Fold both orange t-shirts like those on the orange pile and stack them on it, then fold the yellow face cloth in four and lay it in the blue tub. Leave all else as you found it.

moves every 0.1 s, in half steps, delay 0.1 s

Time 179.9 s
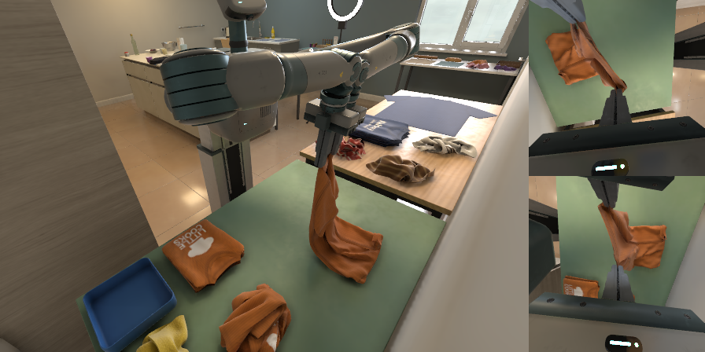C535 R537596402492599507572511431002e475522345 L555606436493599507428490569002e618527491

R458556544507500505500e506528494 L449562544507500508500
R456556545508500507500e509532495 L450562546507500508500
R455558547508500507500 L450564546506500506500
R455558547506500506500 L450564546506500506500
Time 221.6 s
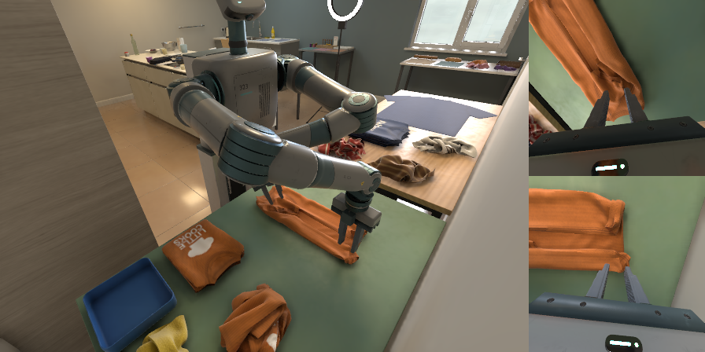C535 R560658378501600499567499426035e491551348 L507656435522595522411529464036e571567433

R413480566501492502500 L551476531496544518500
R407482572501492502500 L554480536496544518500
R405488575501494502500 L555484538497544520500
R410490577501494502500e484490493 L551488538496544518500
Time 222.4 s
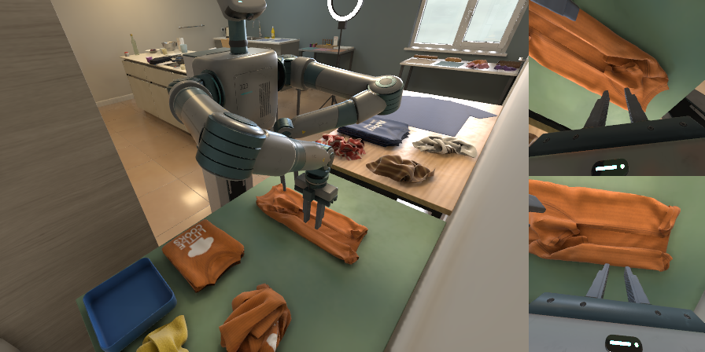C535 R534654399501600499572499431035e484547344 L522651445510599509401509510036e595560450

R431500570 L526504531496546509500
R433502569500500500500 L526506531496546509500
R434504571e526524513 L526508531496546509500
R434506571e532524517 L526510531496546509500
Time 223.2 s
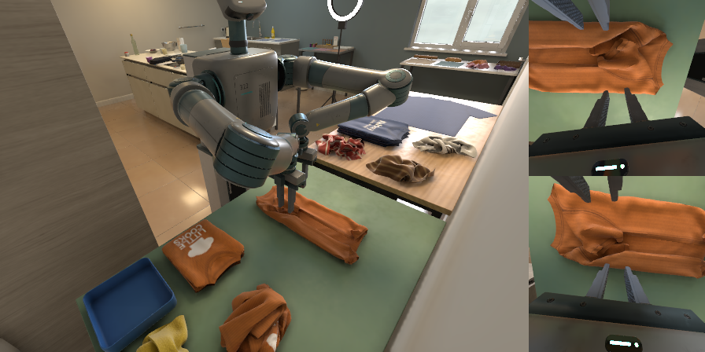C535 R514655421501600499572499431035e491554347 L531654454503600501418501557036e607558464

R473506533 L509508513497520504500
hold
hold
L499500503500502500500
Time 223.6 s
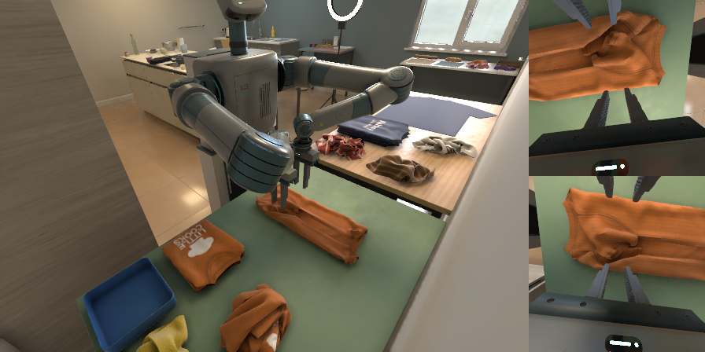C535 R508656427501600499572499431035e495559350 L533655456500600500427500569036e610558468

L498500501
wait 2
R499494503e497492499 L498494501e504496503
R499480503e499480498 L498480501e503480505
R499462503e499462498 L498462501e503462505
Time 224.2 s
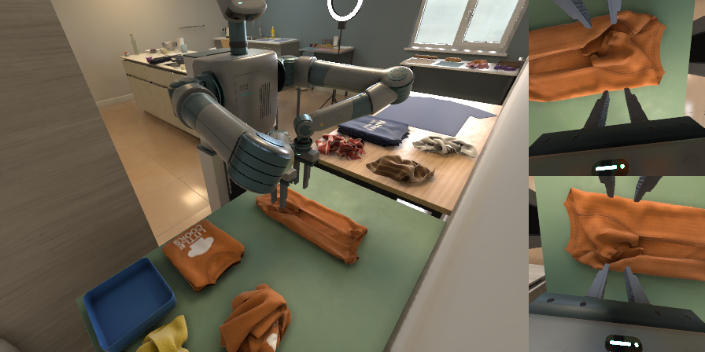C535 R508656427500600500572500431035e495559350 L533656456500600500428500569036e610558468

R498448501e497450499 L499448503e503448505
R498446501e497446499 L499446503e502446504
R498456501e497456499 L499456503e502456504
L498474501
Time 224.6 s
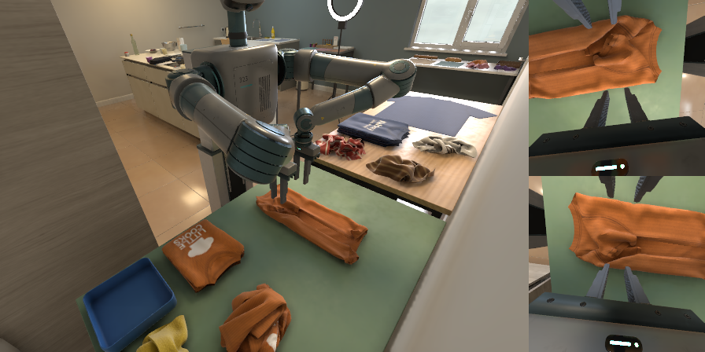C535 R508649428500600500572499431035e495552350 L533649456500600500428500569036e610551468

hold
hold
R498496501
hold
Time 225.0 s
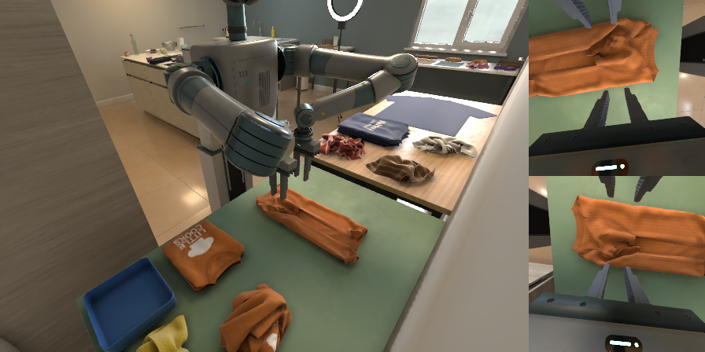C535 R508647427500600500572500431035e495549350 L533646456500600500428500569036e610548468

hold
hold
B494500500
B480500500
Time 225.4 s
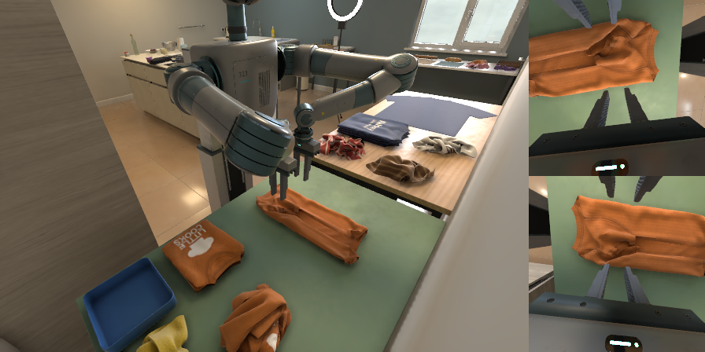C535 R508646427500600500572499431035e495549350 L533646456500600500428500569036e610548468

B466500500
B460500500
B464500500
B478500500
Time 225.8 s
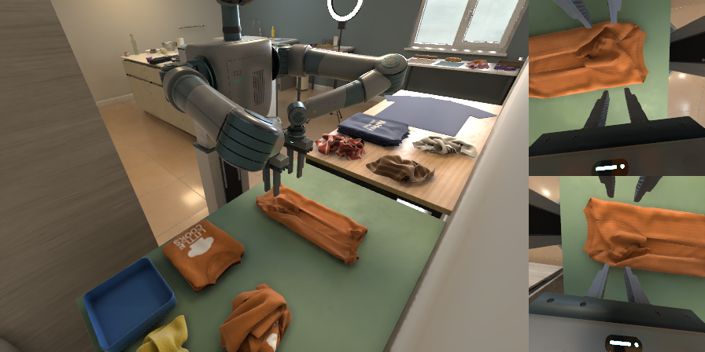C535 R500646435500600500572500431035e487549358 L525646464500600500428500569036e602548476

hold
hold
hold
hold
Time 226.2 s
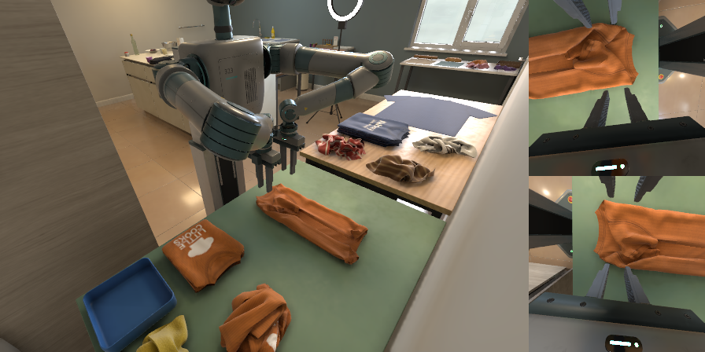C535 R496646439500600500572499431035e483549361 L521646468500600500428500569036e598548480

hold
R493496508
hold
hold
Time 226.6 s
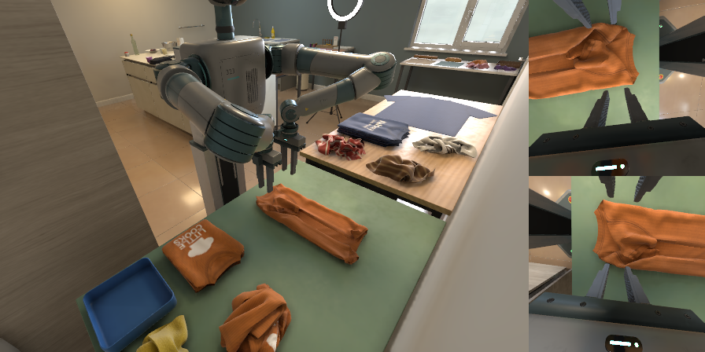C535 R496646439501600500572499431035e483549362 L520645468501600500428500569036e598548480

hold
hold
hold
R490506508502500504500 L490508508502500504500
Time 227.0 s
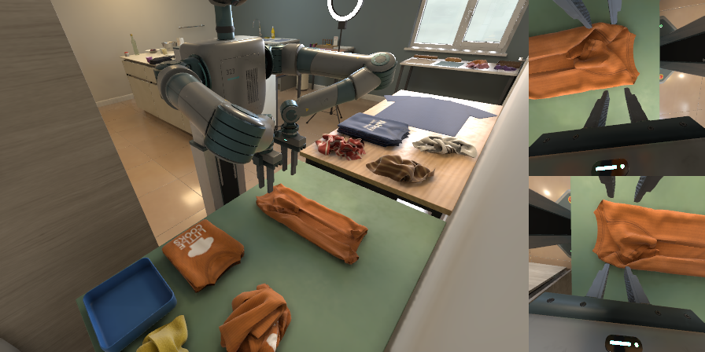C535 R496646439500600500572500431035e483549362 L521646468500600500428500569036e598548480

R484516513506500506500 L486518512506500506500
R476532522510500510500 L477534520510500510500
R470542528514500513500 L472544524511500512500
R466550530512500514500 L468552529512500514500
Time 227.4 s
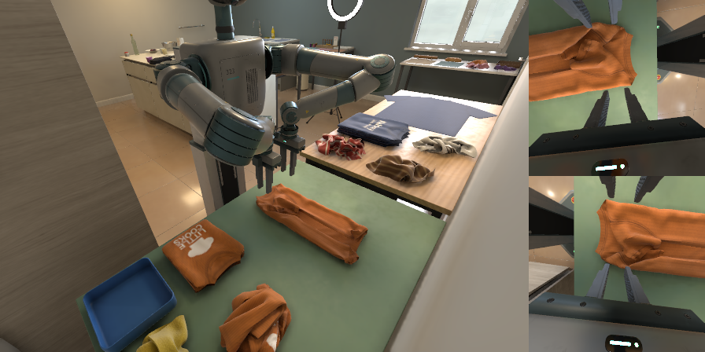C535 R494648441498600502572503431035e483551361 L519648469498600502428497569036e598551480

R465554531510500510500 L466556530511500512500
R468556529 L466556530506500506500
R471558530500500500500 L469558526500500500500
R477560524494500494500 L473560522493500495500
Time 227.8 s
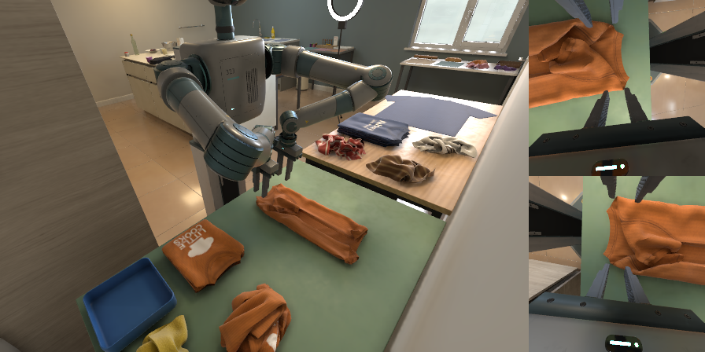C535 R489657445491599508572512431035e482561362 L514657473491599509428488569036e598560481

R482562517490500490500 L480562518491500491500
R490556510489500488500 L488556511489500488500
R494548506489500488500 L492548507489500488500
R497530504 L496530502
